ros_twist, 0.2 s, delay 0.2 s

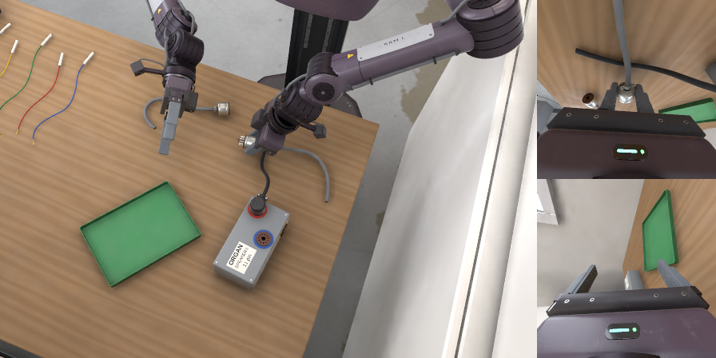R 562 -200 136, 96 16 -23, -17 -29 -94, 110. L 456 -47 40, 4 -43 -90, 100 8 1, 31. Camera 1028 103 1053, -44 -8 -90, -28 96 5

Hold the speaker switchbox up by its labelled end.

right_twist: {linear: {x: 0.138, y: 0.158, z: -0.015}, angular: {x: -0.78, y: 0.45, z: 0.15}}
right_gripper: {position: 0.110}
left_twist: {linear: {x: 0.016, y: 0.029, z: 0.131}, angular: {x: 0.07, y: -0.01, z: -0.04}}
left_gripper: {position: 0.000}
